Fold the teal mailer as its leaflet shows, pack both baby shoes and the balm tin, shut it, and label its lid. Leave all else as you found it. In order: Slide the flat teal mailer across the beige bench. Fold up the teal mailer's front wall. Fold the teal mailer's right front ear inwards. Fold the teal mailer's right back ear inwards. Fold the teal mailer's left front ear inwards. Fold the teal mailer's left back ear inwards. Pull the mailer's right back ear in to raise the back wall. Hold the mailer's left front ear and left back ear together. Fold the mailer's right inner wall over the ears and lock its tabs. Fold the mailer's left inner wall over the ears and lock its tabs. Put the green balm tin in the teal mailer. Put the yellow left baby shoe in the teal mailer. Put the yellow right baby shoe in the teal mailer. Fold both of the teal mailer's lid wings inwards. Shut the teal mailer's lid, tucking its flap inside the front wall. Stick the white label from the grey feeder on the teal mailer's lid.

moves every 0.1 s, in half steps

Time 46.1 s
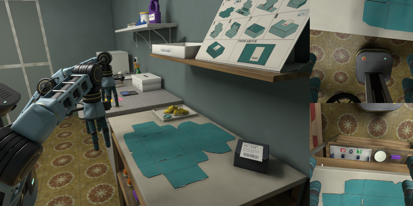C519 R446579403500600500454500589112t519434631i519566631m481566631r481434631e422552336 L438576493500600500546500411112t519566631i519434631m481434631r481566631e369553483

R498500500 L498500500
R498496500 L498496500
R498490500e500492502 L498490498e502494500
R498480498e500482502 L496482499e502482500
R498470498e502470500 L496470499e500470500
R496460499e502460500 L496460501e502460502
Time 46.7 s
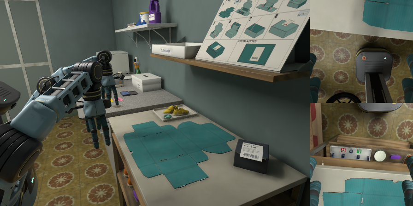C519 R446577403500600500454500589112t519434631i519566631m481566631r481434631e422550336 L438574493500600500546500411112t519566631i519434631m481434631r481566631e369551483

R496450501e502450502 L498448500e504454499
R498440500e501444504 L498440500e508450499
R498430500e499440508 L498430500e513450494
R498434500e501442506 L498434498e510448496
R498436500e501442504 L496438499e508448497
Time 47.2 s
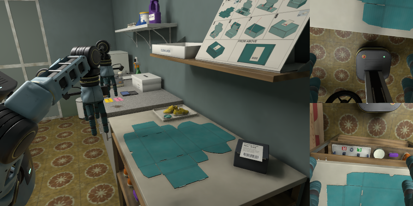C519 R446564403500600500454500589112t519434631i519566631m481566631r481434631e422538337 L438561493500600500546500411112t519566631i519434631m481434631r481566631e370541483

R498442500e500444502 L496444499e504448499
R498446498e500446502 L496446501e502448500
R496446499e500446502 L498446500e504448499
R496444499e502446502 L498444500e504448499
R498444500e502446502 L498444500e502446500
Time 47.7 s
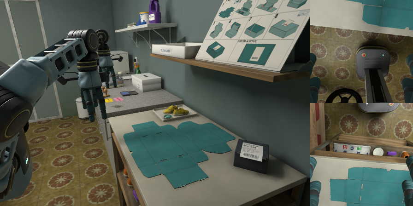C519 R446553403500600500454500589112t519434631i519566631m481566631r481434631e422527337 L438550493500600500546500411112t519566631i519434631m481434631r481566631e370530482

R498444500e502444502 L496444499e502446500
R498446500e502446502 L496446499e502446502
R496446501e500446502 L496446499e502448502
R496444501e500446502 L498444500e504450499
R498444500e500446502 L498446500e504448499
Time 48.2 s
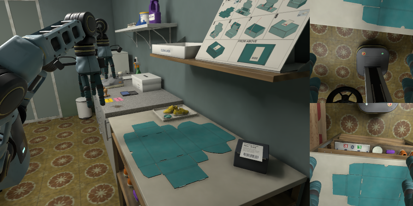C519 R446542403500600500454500589112t519434631i519566631m481566631r481434631e422516337 L438539493500600500546500411112t519566631i519434631m481434631r481566631e370518483

R498444498e500446502 L498444500e504448499
R498446498e502446502 L496446499e500446502
R498444498e502446502 L496444499e502446502
R496444501e502444502 L496446499e502446500
R496444501e500444502 L496444501e504446499
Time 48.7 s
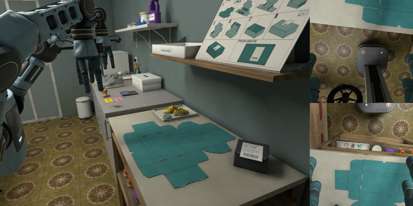C519 R446530403500600500454500589112t519434631i519566631m481566631r481434631e422504337 L438527493500600500546500411112t519566631i519434631m481434631r481566631e370507483

R496444501e500444502 L498444500e504448499
R498442500e500444502 L498442500e504448499
R498442498e502444502 L498444498e504446499
R498444498e502444502 L496444499e502446500
R498444498e502446502 L496444499e502446500
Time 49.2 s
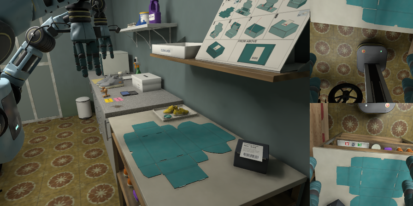C519 R446519403500600500454500589112t519434631i519566631m481566631r481434631e422493337 L438516493500600500546500411112t519566631i519434631m481434631r481566631e370495483

R496444501e502446502 L496444501e502448500
R496448501e502446502 L496448501e500446502
R496456501e502448498 L496456501e495444505
R498466500e502458498 L496468501e495454505
R498478498e502472500 L496478499e497470505
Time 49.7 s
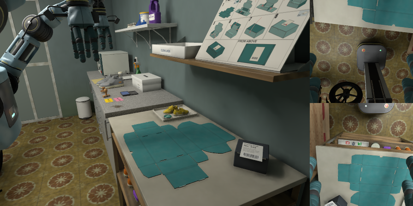C519 R446509403500600500454500589112t519434631i519566631m481566631r481434631e422482336 L438506494500600500546500411112t519566631i519434631m481434631r481566631e369484483

hold
hold
hold
hold
B505500497
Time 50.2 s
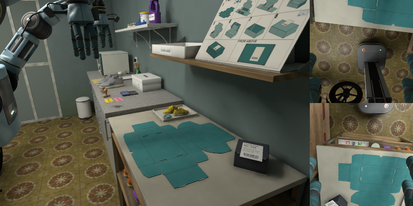C519 R446508403500600500454500589112t519434631i519566631m481566631r481434631e422480336 L438505493500600500546500411112t519566631i519434631m481434631r481566631e369482484

B516499490
B530499483
B540498477
L515506506 B544498474
R509502505 B543498474
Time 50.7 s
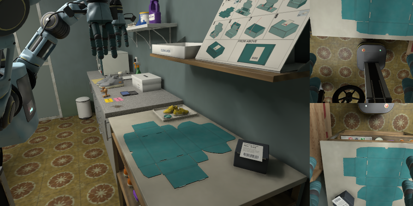C519 R463508403500600500461500592112t519434631i519566631m481566631r481434631e432480337 L461505494499600500540500408112t519566631i519434631m481434631r481566631e388482488

B538499478
B527499484
B513499492
hold
hold
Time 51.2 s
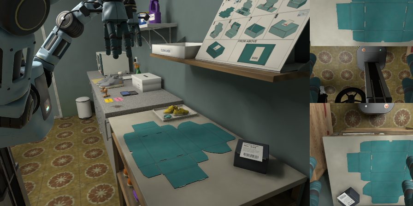C519 R470508402500600500464500593112t519434631i519566631m481566631r481434631e439480337 L472504493500600500536500407112t519566631i519434631m481434631r481566631e402481491

hold
hold
hold
hold
hold
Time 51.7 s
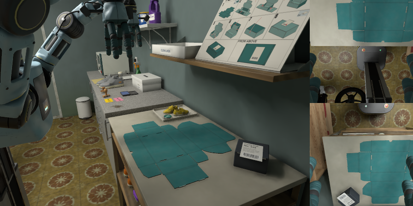C519 R471508403499600500464500593112t519434631i519566631m481566631r481434631e439480338 L473505493499600500536500407112t519566631i519434631m481434631r481566631e403482490

hold
hold
hold
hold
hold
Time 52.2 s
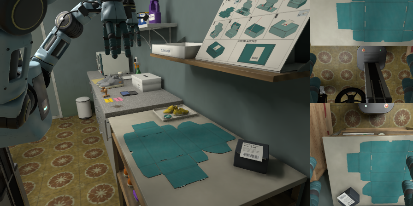C519 R470508402500600500464500593112t519434631i519566631m481566631r481434631e439480338 L472505493500600500536500407112t519566631i519434631m481434631r481566631e403482490

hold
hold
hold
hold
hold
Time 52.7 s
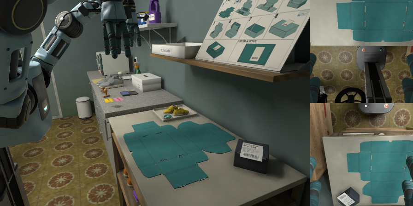C519 R470508402500600500464500593112t519434631i519566631m481566631r481434631e439480338 L472505493500600500536500407112t519566631i519434631m481434631r481566631e402482490

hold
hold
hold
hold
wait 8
R488532504500486498500t500503500i500497500m500497500r500503500e518518489 L507538495500500498500e495506521
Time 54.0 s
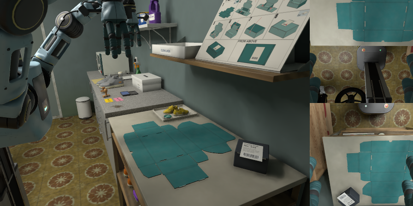C519 R470508402500600500464500593112t519434631i519566631m481566631r481434631e439480338 L472505493500600500536500407112t519566631i519434631m481434631r481566631e402482490

R481564509499474496500t500512500i500488500m500488500r500512500e529528479 L519576491501500496500e495514543
R476594514497462494500t500512500 L532616485501500496500e498526561
R475604518497458494500t500511500i500489500m500489500r500511500 L540636481503500493500e508536562
R473608519497456494500t500511499i500490499m500490499r500510499 L541644479503500491500e517542554
R470608517499456494500t500511496i500489498m500489498r500511498 L541648479503500491500e523550545
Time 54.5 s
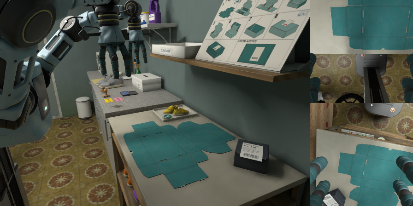C519 R467525405503600498443503582085t519450631i519551631m481551631r481449631e444486334 L479526490502600502536501407112t519566631i519434631m481434631r481566631e403487500

R470608515499456494500t500511489i500489493m500489493r500511493 L541648479501500492500e532554535
R472608515499456494500t500517483i500486486m500486486r500514486 L541650479501500492500
R472610517497456494500t500511492i500486492m500486492r500514492 L543652479501500492500
R472610517497456494500t500509499i500480495m500480495r500520495 L543652479503500491500
R472610517497456494500t500502496i500497494m500497494r500503494 L543652479503500491500
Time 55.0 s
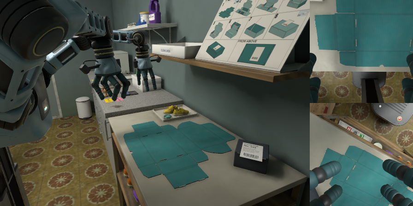C519 R461548408508600498421508561044t519470618i519530621m481530621r481470621e449490333 L488557486507600503536500407112t519566631i519434631m481434631r481566631e410497505

R472608515499454494500m500501494 L543652479503500491500e550574496
R470608515499454494500i500504495m500504495r500496495 L542652481503500491500
R470608515499456494500t500503498i500496498m500497498r500504498 L542652481503500491500
R470610517499456494500t500512494i500483492m500483492r500517492e531514544 L544652481503500491500e549594478
R472610517499456494500t500503498i500496498m500496498r500504498e532514549 L544652481502500489500e548602472
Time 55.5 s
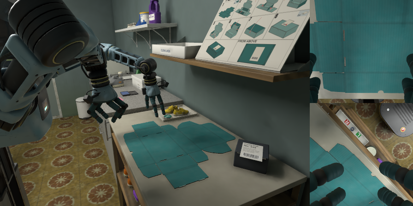C519 R456571412513599500406512532033t519476612i519525614m481525614r481475614e455494339 L498588482512599505536500407112t519566631i519434631m481434631r481566631e421513502

R472610517497456494500t500496502i500504499m500504499r500496499e534516557 L540652483
R472608517497456494500t500493503e535522565 L537648488503500491500
R472608517497456494500e536526571 L527632494
R472608515499456494500t500498500e535532577 L520610501
R472610515499456494500e535538581 L511582504e510576472
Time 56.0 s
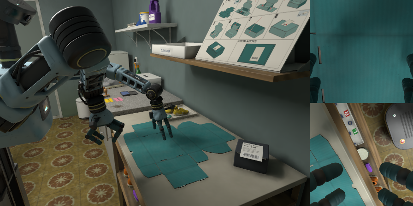C519 R451594415516599502401516501040t519472613i519528613m481528613r481472613e462498353 L505617479515599506536500407112t519566631i519434631m481434631r481566631e428533495

R472608517499456494500e532546586 L505558503e505560481
R472606517499456494500e528552587 L490534500
R474600516499458494500 L477516494
R478586514499464494500 L462506488
R484568511499472496500 L450506482
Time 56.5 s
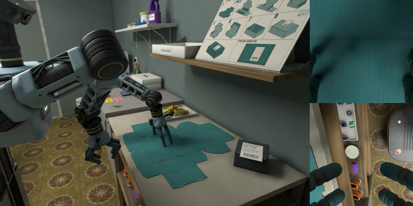C519 R446615419519598506406520471041t519471613i519528613m481529613r481472613e468508371 L504624479517598507536500407112t519566631i519434631m481433631r481567631e428538495

R489542506 L440506479
L433506476m500502501e482480541
R498506500 L429504473r500498501
L426504471m500503501
L425504474m500504502r500497501
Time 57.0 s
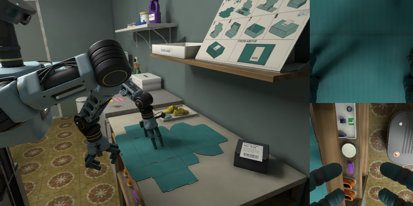C519 R445621419519598507409520465041t519471613i519528613m481529613r481472613e469513374 L492624474517598507536500407112t519566631i519434631m481432630r481568630e424532503

L425506474
L425506474m500505502e487488522
L427506473r500497501e484498527
L431504477m500506502r500497502
L438504480r500496502
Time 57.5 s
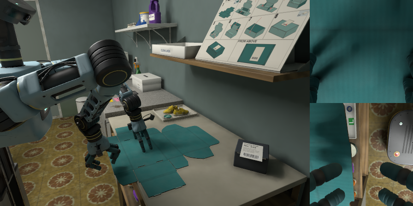C519 R445621419519598508409520465041t519471613i519528613m481529613r481472613e469513374 L478624469517598507536500407112t519566631i519434631m481432630r481567630e421528508

L446506482
L455506483m500505502
L468506489
Lm500506502r500495502
hold
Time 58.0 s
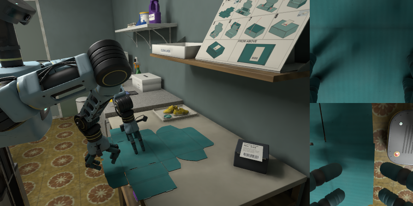C519 R445621419519598507409520465041t519471613i519528613m481529613r481472613e469513374 L470624466517598506536500407112t519566631i519434631m481433631r481567631e420527510

hold
hold
hold
Lm500506503
Lr500494502
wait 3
L494508501m500507502
L494512501
L494514501r500494502
R498502498501498496500 L494516501
R500516498506498485500
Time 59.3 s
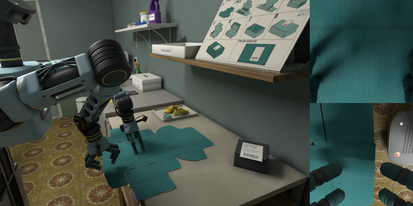C519 R445621419520598508409522464041t519471613i519528613m481529613r481472613e469513374 L470624466516598506536500407112t519566631i519434631m481433631r481567631e420527510

R502532498509498470500 Lm500508503
R502544498514500461500
R498546498517500457500e504594552
R494542501516500461500e504600540 Lm500509503
R492534501515500469500e502590526 Lr500493502
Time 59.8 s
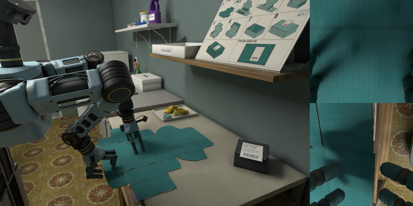C519 R446629419544588517418547467041t519471613i519528613m481529613r481472613e470526383 L470624466516598506536500407112t519566631i519434631m481433630r481567631e420527510

R496524503509500480500e504562510
R502514502e503540495
R515504506e508524472 Lm500510504r500493503
R526500510e512514460
R537498514e512502460
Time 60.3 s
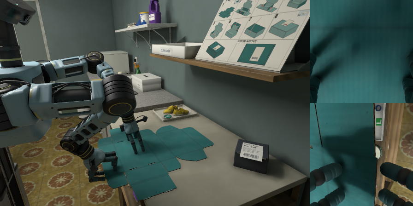C519 R448631420549585519421553469041t519471613i519528613m481529613r481472613e471536381 L470624466516598506536500407112t519566631i519434631m481433631r481567631e420527510

R537494514
R526478510499500504500
R513462506497500509500 Lm500511504r500492503
R509452503494500515500 L494516501500500500500
R511446504493500519500 L494516501500502500500
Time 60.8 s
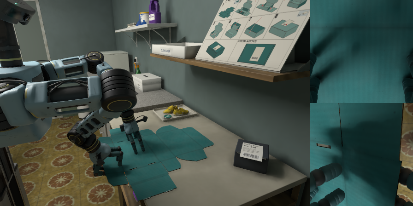C519 R452626422545588517418548468042t519471613i519530614m481530614r481472613e473531375 L470624465516599506536500407112t519566631i519434631m481433631r481567631e420527510

R519446507491500522500i500499499e497428458 L494516501500504500500
R528444512490500524500m500499499e495430454 L492516501500506500500m500512504
R537450516490500526500e493438455 L492516501500508498500
R542456520490500528500m500498498e491452459
R533468517493500521500i500498498 L494516501500506498500
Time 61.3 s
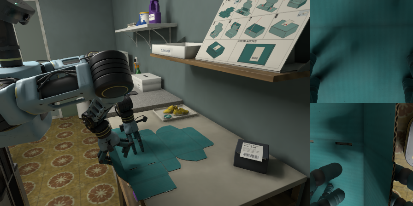C519 R458617424529595511412531465042t519471613i519530614m481530614r481472613e472518366 L470624465516599506533500406112t519566631i519434631m481433631r481567631e420527510

Lm500512504
Ri500497498m500497498
Ri500497498 Lm500513504r500491504
Rm500497498
Ri500497498
R511496504497500507500m500497498 Lm500513504r500491503
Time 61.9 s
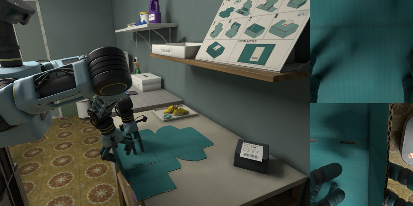C519 R460615425526596510411528465042t519471613i519529613m481529613r481472613e471516364 L470624465516599505533500405112t519566631i519434631m481433631r481567631e420527510

R530492511494500515500i500497498
R548490519490500524500m500497498 L494516503500504500500m500514504
R557494525488500528500i500497498m500497498
R557502525490500528500 Lm500514505
R552510524492500526500 Lr500490503
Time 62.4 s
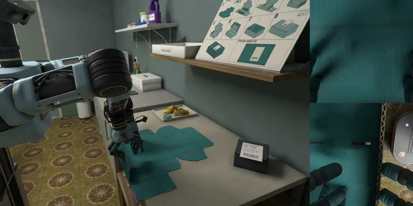C519 R468615428512599504408513463041t519471613i519528613m481529613r481472613e472518363 L470624465516599505532500405112t519566631i519434631m481434631r481567631e420527510

R548516519493500519500i500498498m500498498
R541520518495500517500
R535520515496500513500 L496516503
R526520512496500511500i500499499m500499499
R520520509497500509500 Lm500514504
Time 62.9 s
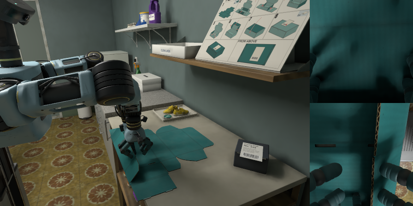C519 R475618431500600500407500463040t519471613i519528612m481527612r481472613e473524366 L470624465516599505532500405112t519566631i519434631m481433631r481566631e420527510

R515516508497500507500
R500504502500500500500m500500501 Lm500515504r500490503
R479484493504500487500i500500501
R457470485508500476500e491446481
R437468476510500472500m500500501e490444477 Lm500515505
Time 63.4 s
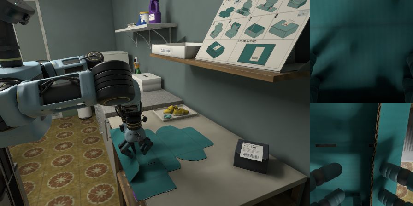C519 R474617431503600501407503463040t519471613i519528612m481527612r481472613e473522365 L470624465515599505532500405112t519566631i519434631m481433631r481566631e420527510

R429476473511500470500e493464479
R431490473511500470500i500501500m500501500e497484482
R437496476m500501500e499498492
R446498480500500502500i500501500e499498494 Lr500489504
R461480482493514521500 L488504500m500516505
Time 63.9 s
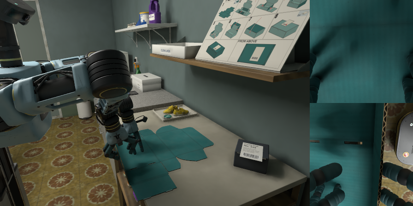C519 R461614425519598507409521464041t519471613i519528613m481528613r481472613e472518362 L470624465515599505532500405112t519566631i519434631m481433631r481566631e420527510

R476452478491536534500 L477484494498500502500
R482436466493564534500 L457474483496498511500
R476440449496588525500 L436474470491492522500
R465460433499604516500e485482430 L429488465492490526500m500498499r500503499
R457480420499612508500e482488426 L438508469491492522500m500489496r500508497
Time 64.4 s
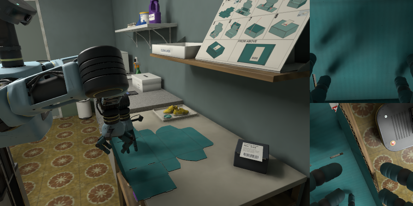C519 R456605418502600501400502506041t519471613i519528613m481529613r481472613e470514351 L461621461507600502534500406112t519566631i519434631m481447635r481557634e418525512

R454494416499612504500e480492428 L456524479494494515500m500487496r500509497
R454500418495608505500e482518428 L474532488
R463502435493588505500e488526437 L485528494
R475502459493556505500
hold
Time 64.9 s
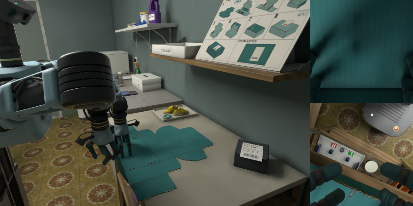C519 R448604403498600498426500568041t519471613i519528613m481529613r481472613e466516337 L456625458500600500537500407112t519566631i519433631m481434631r481565631e419528511

L496510501
hold
hold
hold
Li500502501m500499500r500501499
R496518499502498500500e504518497
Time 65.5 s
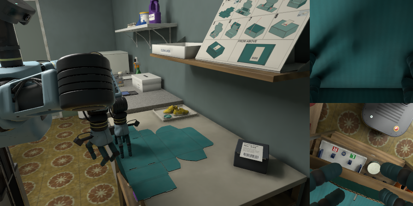C519 R448604402498600497429500570041t519471613i519528613m481529613r481472613e466517337 L456625458500600500537500407112t519566631i519433631m481434631r481565631e419528511

R489550496504498497500e511550492
R487574492505498495500e513572492 Lr500502500
R489576494e511578494
R511560502503492495500e505570493
R544538511502478498500 Lm500499499
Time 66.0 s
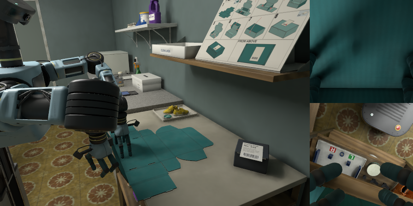C519 R447616401500600500427500569041t519471613i519528613m481529613r481472613e468529336 L456625458500600500537500407112t519566631i519433631m481434631r481566631e419528511

R568516517500458500500 Li500503501
R578496518500440500500
R570486521500426500500
R565484526502418498500 Lr500502499
R554490532502412498500t500501500i500499500r500500499
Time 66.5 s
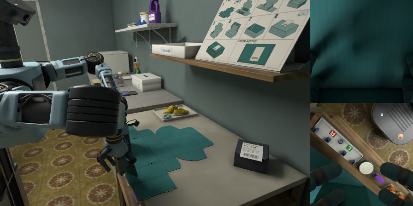C519 R461617405500600500406500535041t519471613i519528613m481529613r481472613e469530336 L456625458500600500537500407112t519566631i519433631m481434631r481566631e419528511

R546494537500412498500i500499500e512488539
R533498541500416500500i500498499m500498499r500501499e515488542 Li500503501
R519500544500426500500t500504498i500494497m500493497r500506498
R505502544500436500500t500507497i500490496m500489496r500510497
R494504539502448498500t500508496i500488494m500487494r500513494 Lm500499500
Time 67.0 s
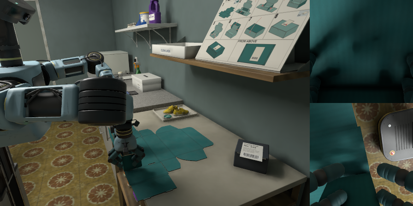C519 R468616413499600500402499479031t519476611i519523610m481525611r481476611e471528344 L456625458500600500537500407112t519566631i519433631m481434631r481566631e419528511

R486502537502464498500t500504498i500493497m500492496r500508496 Li500504502
R483502531502480500500t500498499i500504500m500501499r500497499
R480502526500492500500t500499500i500504502m500501500r500497500
R481504521
R482504517t500505500i500496501
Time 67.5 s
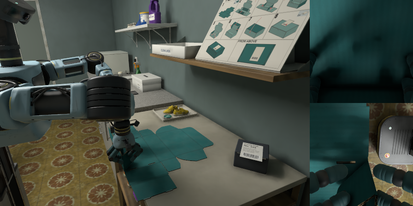C519 R465617419500600500407500463026t519478609i519520609m481522609r481479609e473529351 L456625458500600500537500407112t519566631i519433631m481434631r481566631e419528511

R484502515t500505500
R484502513t500505500i500495500
R485502510t500505500i500495500 Lm500499500
R485502508t500505500i500500499 Li500504501
R487502508t500505500
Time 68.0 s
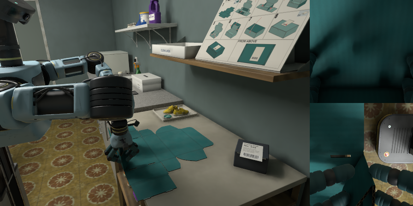C519 R462618421500600500407500463013t519486609i519516610m481521609r481479609e473529353 L456625458500600500537500407112t519566631i519433631m481434631r481566631e419528511

Rt500505500i500501499 Lt499499501r500501499
R494500503t500505500 Li500505502
Rt500505500
Rt500505500
Rt500500499i500497498m500496498r500503499 Lt500499500
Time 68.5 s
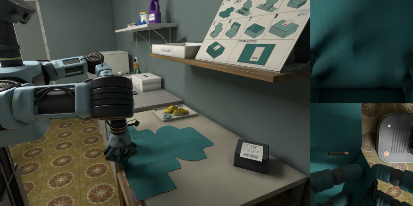C519 R461618422500600500407500463007t519494609i519518609m481521609r481479609e473529354 L456625458500600500537500407112t518566631i519434631m481434631r481566630e419528511

Rt500501497i500492496m500492496r500507496
Rt500503496i500489493m500489494r500511494
Rt500504496i500489493m500491494r500510494
Rt500505498i500490494m500492496r500509496
Rt500505498m500495498r500505499 Lr500501500
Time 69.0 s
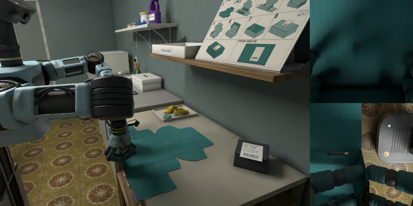C519 R461618422500600500407500463000t519496606i519511606m481512605r481489604e473530354 L456625458500600500537500407112t518566631i519434631m481434631r481566630e419528511

Rt500505498i500492496m500495499r500502501
Rt500505497i500492495m500495498
R496498503
hold
Rt500503498i500495497m500497498 Lt500498500r500500501
Rt500501500i500499500m500500499r500501500
Rt500498500i500502500m500502500r500498500
R498500502t500496500i500504500m500504500r500496500
